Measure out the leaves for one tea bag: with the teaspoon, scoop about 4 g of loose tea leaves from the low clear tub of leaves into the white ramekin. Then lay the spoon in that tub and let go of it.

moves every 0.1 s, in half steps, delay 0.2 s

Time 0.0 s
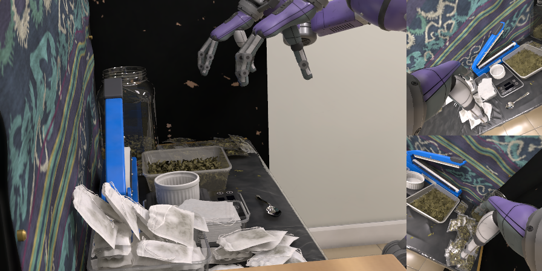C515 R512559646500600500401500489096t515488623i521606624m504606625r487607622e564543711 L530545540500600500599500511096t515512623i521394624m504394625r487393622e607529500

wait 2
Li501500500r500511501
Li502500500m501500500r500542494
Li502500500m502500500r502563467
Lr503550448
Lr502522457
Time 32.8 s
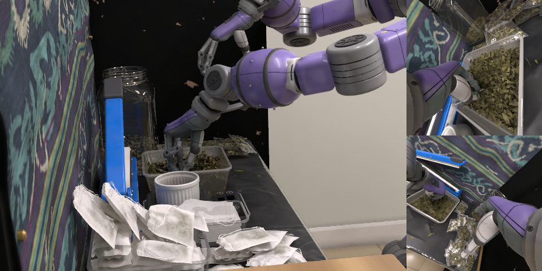C515 R512559646500600500401500489096t515488623i521606624m504606625r487607622e564543711 L483605593486597478576497436002t514462624i523446626m506445625r490457556e567542544

L509504509526498474500
L504488508523500479500
L502476502517500485500
L500468500509500491500
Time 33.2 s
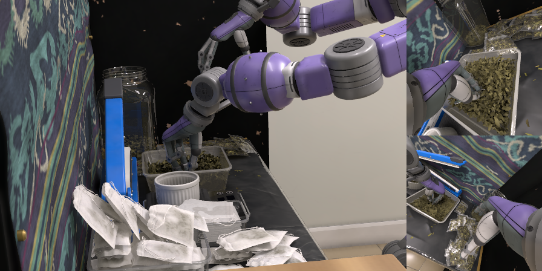C515 R512559646500600500401500489096t515488623i521606624m504606625r487607622e564543711 L486606595505600497576495435002t514462624i523446626m506445625r490457556e566544547

L500466498506500494500
L498466498506500494500
L496470496506500494500
L498482498
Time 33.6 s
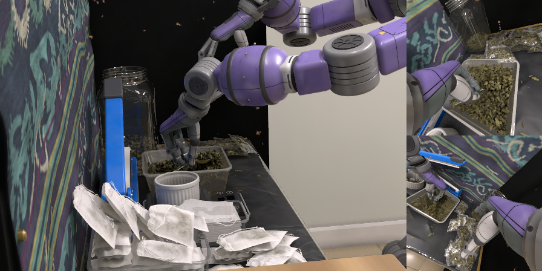C515 R512559646500600500401500489096t515488623i521606624m504606625r487607622e564543711 L486599596511599504575494435002t514462624i523446626m506445625r490457556e565543548

L500492500
hold
hold
hold
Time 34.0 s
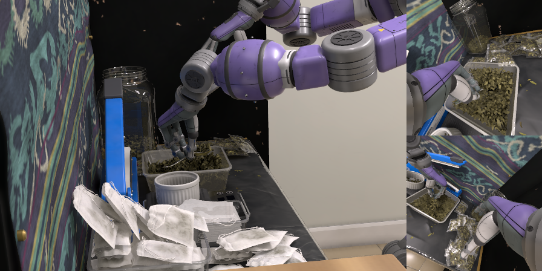C515 R512559646500600500401500489096t515488623i521606624m504606625r487607622e564543711 L486596595514599506575494434002t514462624i523446626m506445625r490457556e565541549

hold
hold
L499492478500490500500e507490478
L497486456500482500500e512486461
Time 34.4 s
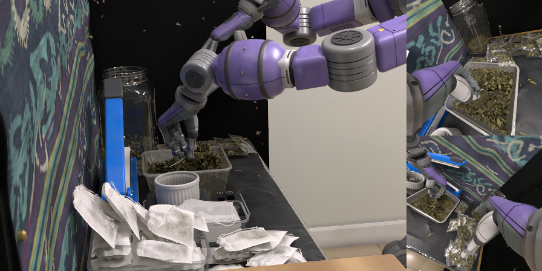C515 R512559646500600500401500489096t515488623i521606624m504606625r487607622e564543711 L486596595513599506575494434002t514462624i523446626m506445625r490457556e565541549

L496482442500476500500
L497484444500476500500
L494482440500478502500
L494486440500480502500
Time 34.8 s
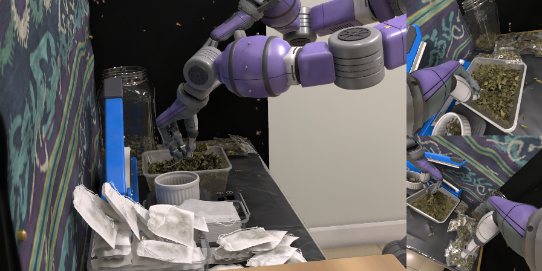C515 R512559646500600500401500489096t515488623i521606624m504606625r487607622e564543711 L485593587512599508583494445002t514462624i523446626m506445625r490457556e567539543

L492488438500480500500
L490490434498482500500
L488494433496484500500
L488496429496484502500
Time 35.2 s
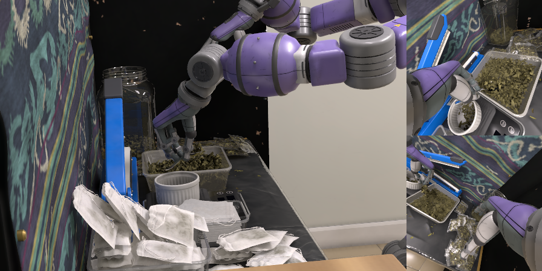C515 R512559646500600500401500489096t515488623i521606624m504606625r487607622e564543711 L484591576510599509590495456002t514462624i523446626m506445625r490457556e570538535

L488496431498484502500e505488484
L488496429496484502500
L486496431496486500500
L486498433494486502500
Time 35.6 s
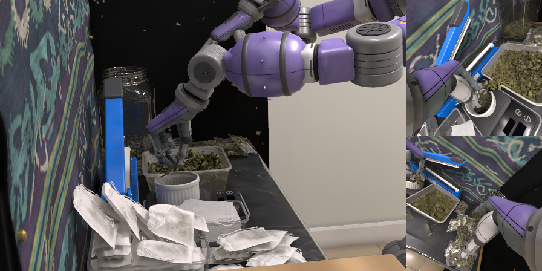C515 R512559646500600500401500489096t515488623i521606624m504606625r487607622e564543711 L481589560508599509595495468002t514462624i523446626m506445625r490457556e572536531

L491496450485490509500
L496496468473494516500
L499496490469500520500
L502496498467502520500
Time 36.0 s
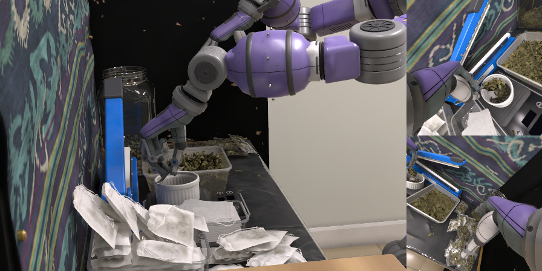C515 R512559645500600500401500489096t515488623i521606624m504606625r487607622e564543711 L479589548504600501597497477002t514462624i523446626m506445625r490457556e573535529

L502496504465504520500
L502496506465504520500
L504498508467506520500
L504498508467506518500
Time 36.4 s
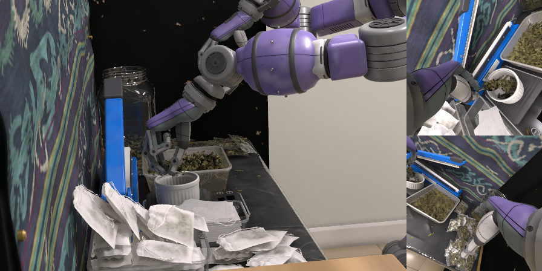C515 R512559646500600500401500489096t515488623i521606624m504606625r487607622e564543711 L479588546491598481597504476002t514462624i523446626m506445625r490457556e576533524

L505498510467508518500e504500496
L505496514467510520500
L507496516467510520500
L507498516467510518500
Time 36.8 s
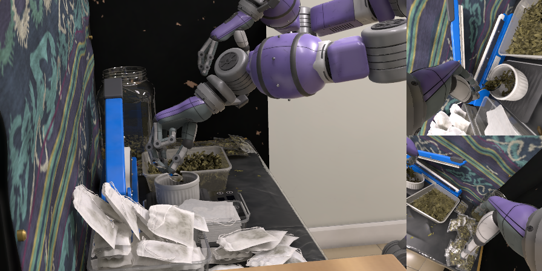C515 R512559646500600500401500489096t515488623i521606624m504606625r487607622e564543711 L479587547475587457594511468002t514462624i523446626m506445625r490457556e577534523

L507498516467512516500
L507498518467514516500
L507498518467514518500
L507500516467512518500
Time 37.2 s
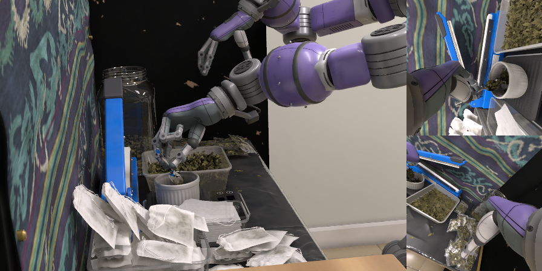C515 R512559646500600500401500489096t515488623i521606624m504606625r487607622e564543711 L480586550460570441589515457002t514462624i523446626m506445625r490457556e578536523

L507500516467512518500e498510506
L507496518467512518500
L507496516467512518500
L507500516469512518500
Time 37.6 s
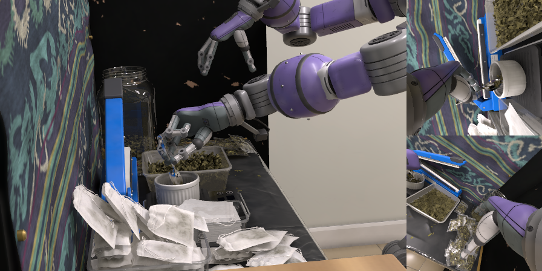C515 R512559646500600500401500489096t515488623i521606624m504606625r487607622e564543711 L481585553448552432584515447002t514462624i523446626m506445625r490457556e578539524

L504500508481508511500
hold
hold
hold
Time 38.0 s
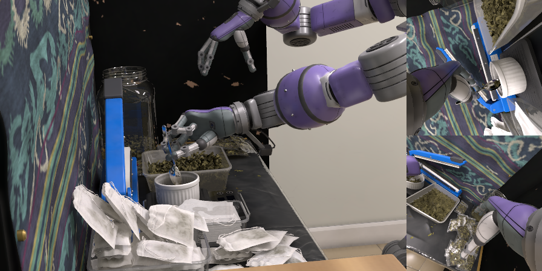C515 R512559646500600500401500489096t515488623i521606624m504606625r487607622e564543711 L481583556438531428578513438002t514462624i523446626m506445625r490457556e578541525

hold
hold
hold
L500502498
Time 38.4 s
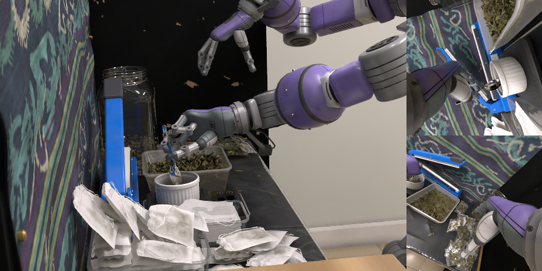C515 R512559646500600500401500489096t515488623i521606624m504606625r487607622e564543711 L481583555438531428578513438002t514462624i523446626m506445625r490457556e578541525

hold
hold
hold
hold
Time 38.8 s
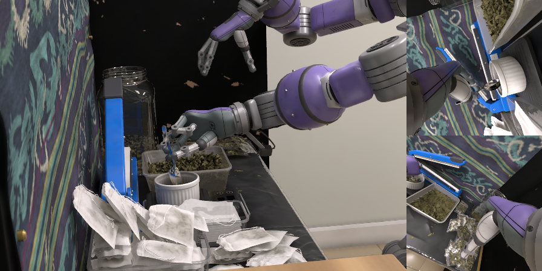C515 R512559646500600500401500489096t515488623i521606624m504606625r487607622e564543711 L481584555438531428578513438002t514462624i523446626m506445625r490457556e578541525

L498476502512492493500
L496456504523484489500
L497446512529480484500
L499462524529482482500e479468515
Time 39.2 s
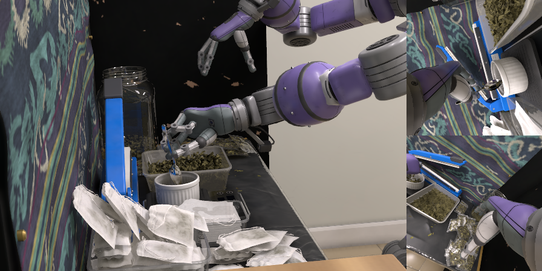C515 R512559645500600500401500489096t515488623i521606624m504606625r487607622e564543711 L481581555441536428580514442002t514462624i523446626m506445625r490457556e578541525

L497478544529488478500
L496498562529492476500
L494508572529494476500
L495512576531496476500
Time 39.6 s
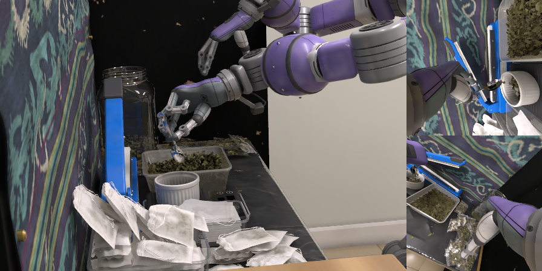C515 R512559646500600500401500489096t515488623i521606624m504606625r487607622e564543711 L481575560454555431587513453002t514462624i523446626m506445625r490457556e574535527

L495514574528496474500e473494548
L495514574528496474500e475496550
L494514572531498476500e477496548
L498518568531498476500e483504543
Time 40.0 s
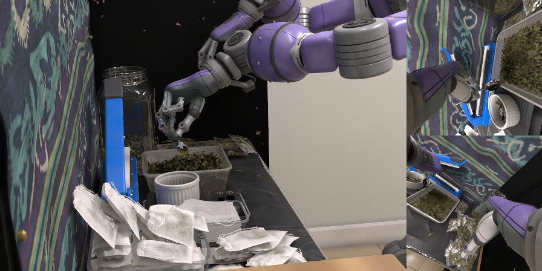C515 R512559645500600500401500489096t515488623i521606624m504606625r487607622e564543711 L481579577470577444591505459002t514462624i523446626m506445625r490457556e568534537

L499520554531500478500
L501528542531502478500
L502534528531502480500
L503536522533504480500
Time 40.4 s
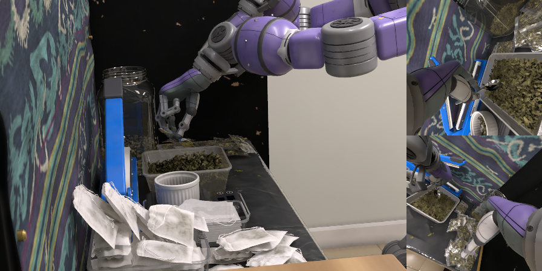C515 R512559646500600500401500489096t515488623i521606624m504606625r487607622e564543711 L481583591485591462592499460002t514462624i523446626m506445625r490457556e564535546

L505538516533504482500
L505538514533504482500
L507540514533504482500
L507542514533504484500
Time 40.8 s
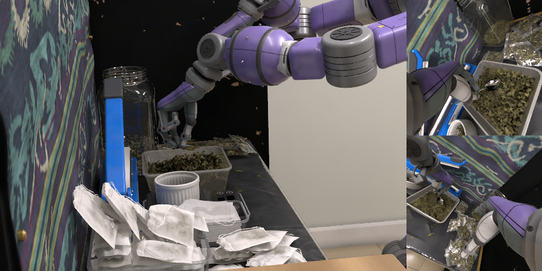C515 R512559646500600500401500489096t515488623i521606624m504606625r487607622e564543711 L482590596497598482590495457002t514462624i523446626m506445625r490457556e564539548

L504538508525504486500
L502536504517502491500
L500530502510500495500
L500526500506500496500
